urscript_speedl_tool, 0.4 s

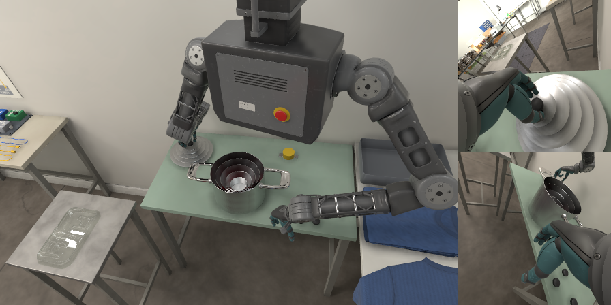R 90 1020 577, 10 99 -14, -54 17 82, 79, tips 15 0 124, 21 93 125, 4 94 126, -12 94 122. L -336 1090 1176, 1 100 1, 89 -1 46, 41, tips 15 -18 125, 24 -75 126, 6 -75 125, -10 -40 66. Base. Camera 1171, -8 71 70, 99 11 0

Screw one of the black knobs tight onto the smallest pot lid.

speedl(in_tool([0.000, 0.000, 0.000, 0.00, 0.00, 0.00]), a=5) # right
rq_move(46) # right
set_thumb([0.000, 0.000, 0.000]) # right
set_index([0.000, 0.000, 0.000]) # right
set_middle([0.000, 0.000, 0.000]) # right
set_ring([0.000, 0.000, 0.000]) # right
speedl(in_tool([-0.001, 0.002, 0.001, 0.00, -0.01, -0.17]), a=5) # left
rq_move(144) # left
set_thumb([0.000, 0.000, 0.000]) # left
set_index([0.000, 0.000, 0.000]) # left
set_middle([0.000, 0.000, 0.000]) # left
set_ring([0.000, 0.000, 0.000]) # left
set_base([0.000, 0.000, 0.000])
